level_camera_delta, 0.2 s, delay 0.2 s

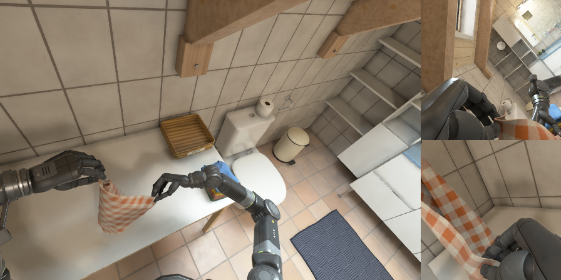R -28 756 308, -57 48 -67, -79 -9 61, 0, tips 15 40 124, 21 54 126, 4 49 125, -13 47 122, -27 49 110. L -174 544 262, 53 76 37, -65 65 -39, 0, tips 15 -42 123, 21 -56 125, 4 -54 125, -13 -51 122, -27 -52 109. Base. Camera 994, 18 76 62, 97 -23 0

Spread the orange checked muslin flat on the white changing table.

R532487525523508490500t501513495i500492497m500497499r500501500l500500500 L502519502493477502501t501498499i499502500m500500500r500500500l500500500 B500500500
